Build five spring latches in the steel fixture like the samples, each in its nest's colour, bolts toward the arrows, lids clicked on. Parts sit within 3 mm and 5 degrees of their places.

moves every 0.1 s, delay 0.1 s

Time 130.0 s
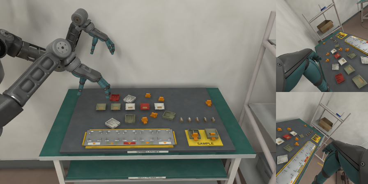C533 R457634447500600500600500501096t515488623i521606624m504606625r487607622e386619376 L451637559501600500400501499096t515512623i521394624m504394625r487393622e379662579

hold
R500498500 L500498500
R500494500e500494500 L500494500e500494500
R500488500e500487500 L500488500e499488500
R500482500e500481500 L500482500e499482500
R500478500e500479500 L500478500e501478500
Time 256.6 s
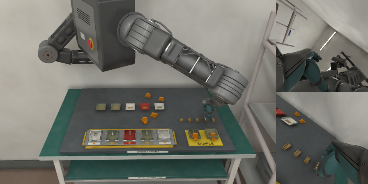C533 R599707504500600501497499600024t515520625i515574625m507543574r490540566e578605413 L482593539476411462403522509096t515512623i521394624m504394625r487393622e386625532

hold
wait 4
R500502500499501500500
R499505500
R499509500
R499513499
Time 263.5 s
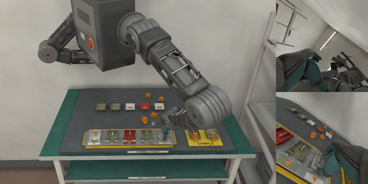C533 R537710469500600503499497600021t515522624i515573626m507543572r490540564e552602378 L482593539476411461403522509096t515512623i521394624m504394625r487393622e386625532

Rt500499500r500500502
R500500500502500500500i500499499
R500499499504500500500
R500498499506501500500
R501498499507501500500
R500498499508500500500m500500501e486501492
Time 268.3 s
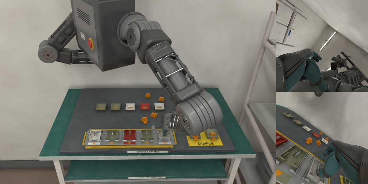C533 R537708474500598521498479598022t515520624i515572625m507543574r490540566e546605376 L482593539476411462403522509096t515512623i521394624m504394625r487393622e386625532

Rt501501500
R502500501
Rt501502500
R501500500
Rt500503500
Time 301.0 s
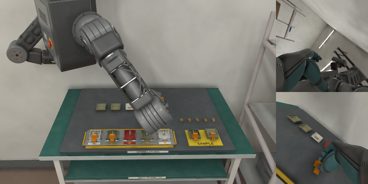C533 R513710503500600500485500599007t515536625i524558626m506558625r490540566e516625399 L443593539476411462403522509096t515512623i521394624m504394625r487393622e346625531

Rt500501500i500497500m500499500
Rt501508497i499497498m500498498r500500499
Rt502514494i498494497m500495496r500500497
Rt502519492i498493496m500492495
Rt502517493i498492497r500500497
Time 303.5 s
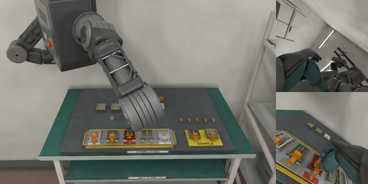C533 R493702466500600500498500600003t515538624i523556626m506556625r490542556e506599372 L443593539476411462403522509096t515512623i521394624m504394625r487393622e346625531

hold
Rt501515495r500501500
hold
hold
hold
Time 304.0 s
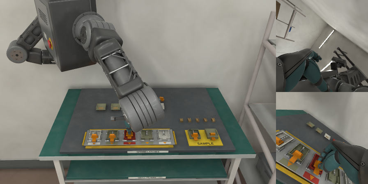C533 R493702466500600500498500600003t515538624i523556625m506556625r490543556e506599372 L443593539476411462403522509096t515512623i521394624m504394625r487393622e346625531

hold
R500501499502500500500
R501502499504499500500
R501505498504499501500
R501508498503499501500
R500509499
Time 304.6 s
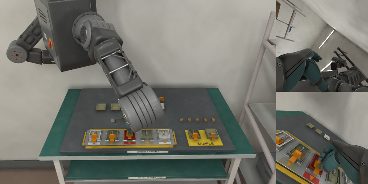C533 R493703466499600504497496600003t515538624i523556625m506556625r490543556e505599372 L443593539476411462403522509096t515512623i521394624m504394625r487393622e346625531

R499509500
R500507500
R500504500
hold
R500500500
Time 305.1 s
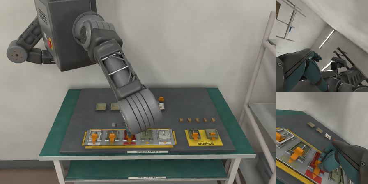C533 R493707466499600505497495600003t515538624i524556625m506556625r490543556e505601372 L443593539476411462403522509096t515512623i521394624m504394625r487393622e346625531

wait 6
Rt500509497i500496498m500496498
Rt500501500i500499500m500499500
Rt500498500i500502500m500502500
Rt500496500i500504500m500504500
Rt500494500i500506500m500506500r500499502
Rr500499505
Ri500503500m500503500r500499505
Rr500499505
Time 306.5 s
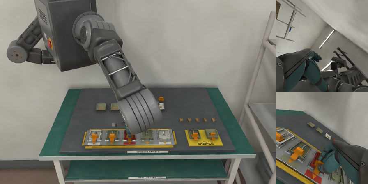C533 R493707466499600505497495600016t515531625i524562626m506562626r490542559e505601372 L443593539476411462403522509096t515512623i521394624m504394625r487393622e346625531

R500499500r500499505
R500495500r500499504
R502490502r500499503
R504483507
R510481518500501500500
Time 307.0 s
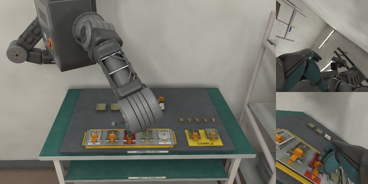C533 R494704466499600505497495600017t515531625i524563625m506563625r490541565e506599372 L443593539476411462403522509096t515512623i521394624m504394625r487393622e346625531

R518486534500503500500
R526492547499505500500
R530497556499505500500
R532499560499505500500
R533500561499505500500
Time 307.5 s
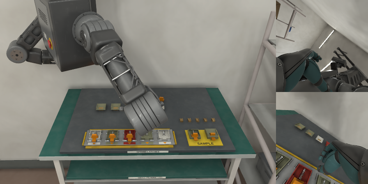C533 R505699488499600504503496600017t515530625i524563625m506563625r490540566e510614383 L443593539476411462403522509096t515512623i521394624m504394625r487393622e346625531

R533500561499506500500
R533500560499506500500e513535550
R533499561499506499500e513529554
R533499561499505499500
R532500561499506499500
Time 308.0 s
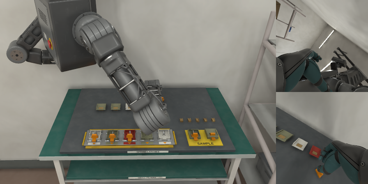C533 R523699520499600502514498599017t515530625i524563625m506563625r490540566e517632411 L443593539476411462403522509096t515512623i521394624m504394625r487393622e346625531

R532500560499506499500
R531501557500505499500
R528504551500505499500
R521509539499504500500
R513514524
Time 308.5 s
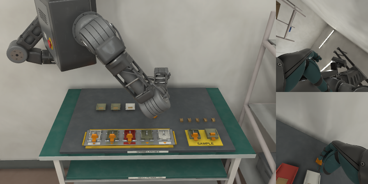C533 R538700550500600500523500597017t515530625i524563625m506563625r490540566e519637441 L443593539476411462403522509096t515512623i521394624m504394625r487393622e346625531

R507515510500501499500
R502510502
R500505500
hold
hold
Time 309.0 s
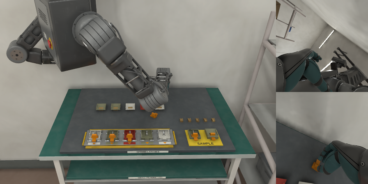C533 R541705555500600500524500597017t515530625i524563625m506563625r490540566e518637445 L443593539476411462403522509096t515512623i521394624m504394625r487393622e346625531

hold
hold
R500500500
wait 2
R500502500
R500505500501500500500
R500509499
R500513499
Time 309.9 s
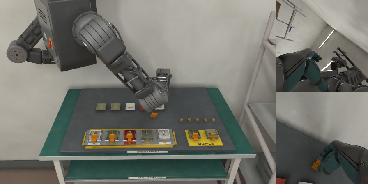C533 R541706555500600501525499597017t515530625i524563625m506563625r490540566e518638445 L443593539476411462403522509096t515512623i521394624m504394625r487393622e346625531

R500511500
R499507500
hold
R500501500
hold
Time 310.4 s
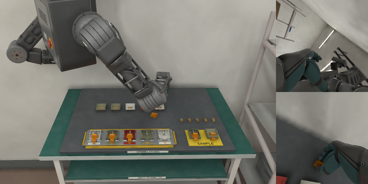C533 R541710554500600501524499597017t515530625i524563625m506563625r490540566e517638446 L443593539476411462403522509096t515512623i521394624m504394625r487393622e346625531

hold
Rt500506500i500495500m500495500
hold
Rt500506500i500495500m500495500
Rt500506500i500494500m500495500
Rt500505500i500494500m500495500
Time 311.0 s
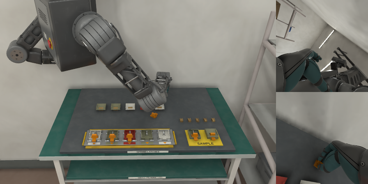C533 R541710554500600501525499597007t515536625i524558626m506558625r490540566e517638446 L443593539476411462403522509096t515512623i521394624m504394625r487393622e346625531

Rt500502499i500499499m500499499
Rt501509497i499497498m500497498r500500499
Rt502516494i498495497m499495496r500500497
Rt502519493i498492497m499492496
Rt502517493r500500497
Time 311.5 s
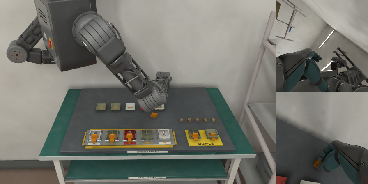C533 R541710554500600501525499597003t515538624i524557625m506557625r490540564e517638446 L443593539476411462403522509096t515512623i521394624m504394625r487393622e346625531

Ri498491497r500500497
hold
Rr500500497
R500496500
R500491499500498500500m500492496r500501497
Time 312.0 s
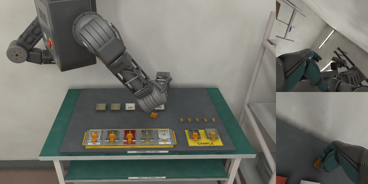C533 R541710554500600501525499597003t515538624i523556625m506556625r490540560e517638446 L443593539476411462403522509096t515512623i521394624m504394625r487393622e346625531

R499481495500494500500
R497473489500488500500
R494474479500477500500r500501498
R491481469500466500500
R490489463500459500500
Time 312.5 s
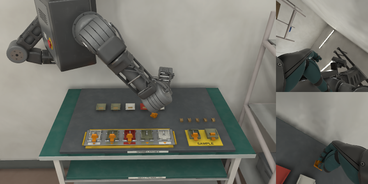C533 R539700548501600501500499600003t515538624i523556625m506556625r490542557e525631436 L443593539476411461403522509096t515512623i521394624m504394625r487393622e346625531

R488496460500456501500
R487499460500454501500
R487500459500454501500
R488500459500454500500
R488501459499454500500
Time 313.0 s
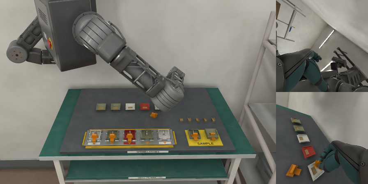C533 R533697527501600501428500569003t515538624i523556625m506556625r490542556e531625430 L443593539476411461403522509096t515512623i521394624m504394625r487393622e346625531

R488500460499454500500
R488500459499454501500
R488501458499454501500e507491500
R488501459499454500500e507491499
R488500459499454500500e506491498
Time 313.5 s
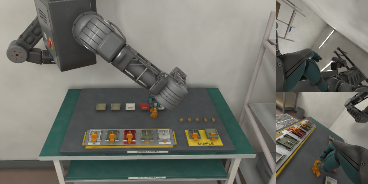C533 R527698505501600501400501493003t515538624i523556625m506556625r490542556e534620429 L443593539476411462403522509096t515512623i521394624m504394625r487393622e346625531

R488500459499455500500
R489501459499455500500
R488501459499454500500
R488500459499454500500
R488500460499455499500
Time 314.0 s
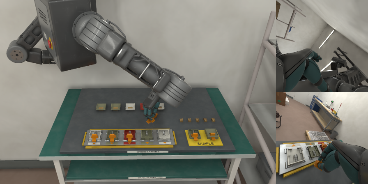C533 R520698484500600501438501422003t515538624i523556625m506556625r490542556e536616424 L443593539476411461403522509096t515512623i521394624m504394625r487393622e346625531

R489502462499458499500e504490488
R489504466499462500500e508485493
R493508476499473500500e507488498
R496510485499484500500
R498509493499492500500
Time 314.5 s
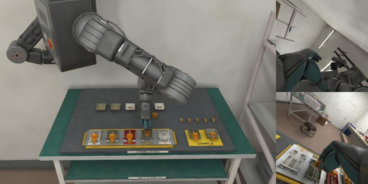C533 R516700467501600500498500400003t515538624i523556625m506556625r490542556e538611420 L443593539476411462403522509096t515512623i521394624m504394625r487393622e346625531

R499506498
hold
hold
hold
hold
hold
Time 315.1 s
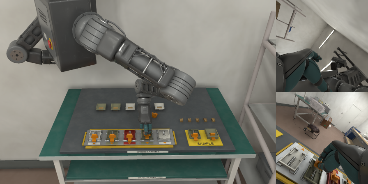C533 R515702466501600499502499400003t515538624i523556625m506556625r490542556e538612421 L443593539476411462403522509096t515512623i521394624m504394625r487393622e346625531

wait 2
R500501501499500500500
R499503501498500499500e503499510
R499506501497500499500e504499514
R500508501497501499500e503501514
R500509500498501499500
R500509500
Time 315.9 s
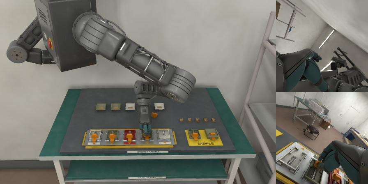C533 R515705466502600495501495400003t515538624i523556625m506556625r490542556e539612426 L443593539476411462403522509096t515512623i521394624m504394625r487393622e346625531

R500507500
R500504500t501516495m499492497r499501500
hold
hold
hold
hold
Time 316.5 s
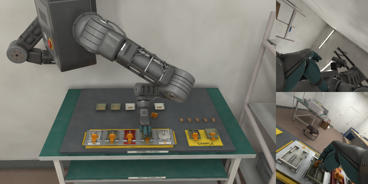C533 R515707466502600495501495400005t515537625i524557626m506557625r489543556e539613427 L443593539476411462403522509096t515512623i521394624m504394625r487393622e346625531

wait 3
Rt501508497i500495498m500496498
Rt501500500i500499500m500499500
Rt500498500i500502500m500502500
Rt500496500i500504500m500504500
Rt500493500i500507500m500507500r500499502
Ri500506500r501498506
Rt500496500i500503500m500503500r501497507
Rt500499500r501498507
R500498500i500499500m500499500r500499505
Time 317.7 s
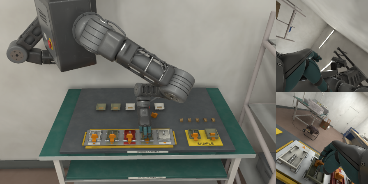C533 R515707466503600495501495400018t514530625i523563626m506564625r490540562e539613427 L443593539476411462403522509096t515512623i521394624m504394625r487393622e346625531

R500494500
R501488504500501500500
R503481510500504500500
R506481525501511500500
R511488542502519500500
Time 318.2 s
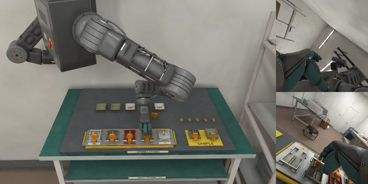C533 R516701469502600495497495400017t514530625i523563626m506563625r490540566e540611428 L443593539476411462403522509096t515512623i521394624m504394625r487393622e346625531

R515494557502525500500
R516498566502528500500
R516501566502529500500
R515504562502528500500
R512508550502522500500
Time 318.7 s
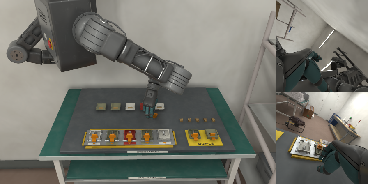C533 R523699500501600498451498413017t514530625i523563626m506563625r490540566e537617448 L443593539476411462403522509096t515512623i521394624m504394625r487393622e346625531

R508513533502514500500
R504514516501507500500
R502511505501503499500
R500506501
hold
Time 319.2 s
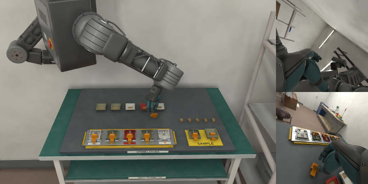C533 R526705513501600500435500424017t514530625i523563626m506563625r490540566e534620456 L443593539476411462403522509096t515512623i521394624m504394625r487393622e346625531

hold
hold
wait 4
R501502500500500501500
R501505500
R501510500
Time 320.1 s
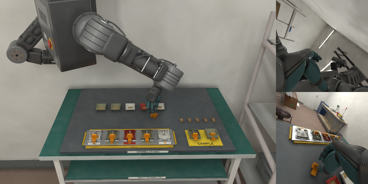C533 R526706513500600500436500424017t514530625i523563626m506563625r490540566e533620456 L443593539476411462403522509096t515512623i521394624m504394625r487393622e346625531

R500513500
R500511500
R500507500e499499504
hold
hold
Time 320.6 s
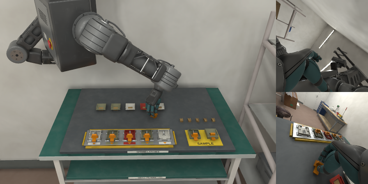C533 R527711513500600500436500424017t514530625i523563626m506563625r490540566e532621458 L443593539476411462403522509096t515512623i521394624m504394625r487393622e346625531

hold
R500500500t501506500i500494500m500495500
hold
Rt500506500i500494500m500495500
Rt500506500i500494500m500495500
Rt500505500i500494500m500495500
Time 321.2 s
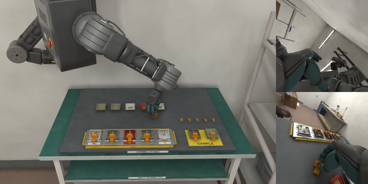C533 R527711513500600500436500424007t515536625i524557626m506558626r490540566e532621458 L443593539476411462403522509096t515512623i521394624m504394625r487393622e346625531

Rt500502499i500498499m500499499
Rt501509497i499496498m500497498r500500499
Rt502516493i498494496m500494496r500500497
Rt502519493i498492497m500492496
Ri498491496r500500497
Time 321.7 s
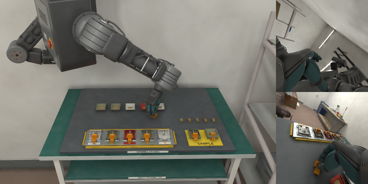C533 R527711513500600500436500424003t515538624i524555625m507557625r490540564e532621458 L443593539476411462403522509096t515512623i521394624m504394625r487393622e346625531

Rm499491496r500500497
Ri498490496
Rr500500497
R500496500
R500491499500501500500i498491497m499492496r500501497
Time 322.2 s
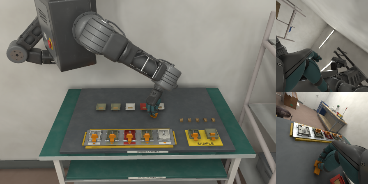C533 R527711513500600500436500423003t515538624i524555625m506556625r490540560e532621458 L443593539476411462403522509096t515512623i521394624m504394625r487393622e346625531

R501480496500506500500
R503472492500512500500
R505473484500523500500r500501499
R505480477500534500500
R505489471500541501500
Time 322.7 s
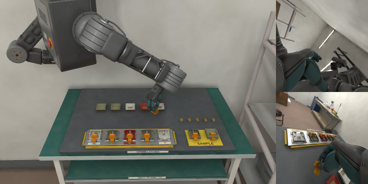C533 R528699508501600500419501442003t515538624i524555626m506556625r490541557e537618443 L443593539476411461403522509096t515512623i521394624m504394625r487393622e346625531

R506496470500544501500r500501499e499495441
R507500470500545500500e495492440
R507501470500545500500e490490440
R506501470500545500500
R506500470500545500500
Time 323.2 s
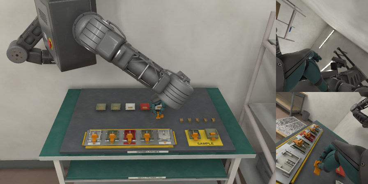C533 R531697493501600500402500519003t515538624i524555626m506556625r490543556e534613411 L443593539476411461403522509096t515512623i521394624m504394625r487393622e346625531

R506500470500545500500
R507500470500545500500
R507501470501545500500
R506501471501545500500
R506502472500543500500
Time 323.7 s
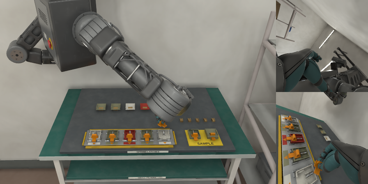C533 R535697477501600500448500585003t515538624i524555626m506556625r490543556e523601385 L443593539476411461403522509096t515512623i521394624m504394625r487393622e346625531

R505504475500538500500
R504508482501528500500
R502511489501518500500
R501509496
R500506499500502500500
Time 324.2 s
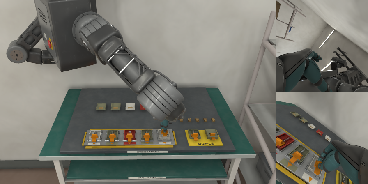C533 R537701467500600500498500600003t515538624i524555626m506556625r490543556e518595379 L443593539476411461403522509096t515512623i521394624m504394625r487393622e346625531

R500503500
hold
hold
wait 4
R501501500501501500500
R501502500502502500500
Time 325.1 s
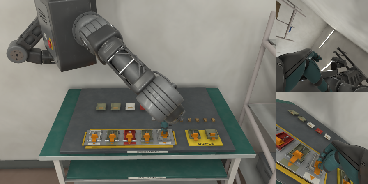C533 R537702467500600501498499600003t515538624i524555626m506556625r490543556e518595379 L443593539476411462403522509096t515512623i521394624m504394625r487393622e346625531

R500505499503502500500
R500508499503502500500e501503502
R500509499502502500500e502503503
R501508499
R500506499
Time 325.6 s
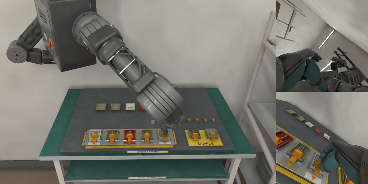C533 R537705467500600505502495600003t515538624i524555626m506556625r490543556e519596380 L443593539476411462403522509096t515512623i521394624m504394625r487393622e346625531

R499504500i498490496r500501500
hold
hold
hold
hold
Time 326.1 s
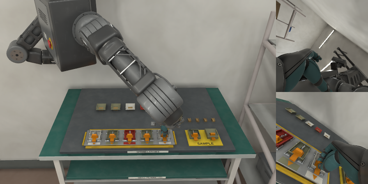C533 R537707467500600505502495600004t515537624i524555626m506556625r490543556e519597380 L443593539476411462403522509096t515512623i521394624m504394625r487393622e346625531

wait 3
Rt501509497i499495498m500496498
Rt500501500i500499500m500499500
Rt500498500i500502500m500502500
Rt500496500i500504500m500504500
R500501500t500494500i500508500m500507500r500499502
Rt500494500i500507500r500499505
Rt500497500i500504500m500503500r500499505
Rr500499505
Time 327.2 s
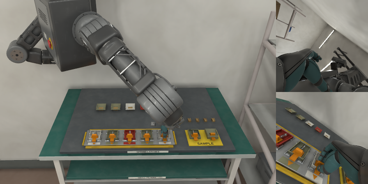C533 R537707467500600505502495600018t515530625i524563626m506563625r490542560e519597380 L443593539476411462403522509096t515512623i521394624m504394625r487393622e346625531

R500498500m500499500r500499505
R500496500r500498504
R501492500r500499503
R500487500
R500486500
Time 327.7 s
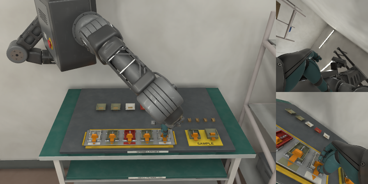C533 R537704467500600505502495600017t515530624i524563626m506563625r490541565e519595379 L443593539476411462403522509096t515512623i521394624m504394625r487393622e346625531

R500490499
R500494500
hold
hold
hold
R500499501t500489500i500511500m500512500
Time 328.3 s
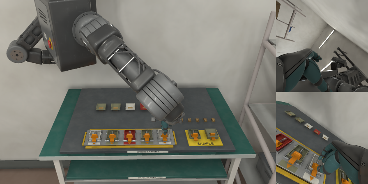C533 R537701466500600505502495600017t515530624i524563626m506563625r490541566e518593378 L443593539476411462403522509096t515512623i521394624m504394625r487393622e346625531

R500498501500499500500t500477500i500523500m500524500
R500496506500496500500t500477500i500523500m500523500
R500496513500491500500
R500497530499480499500
R500499545499470499500
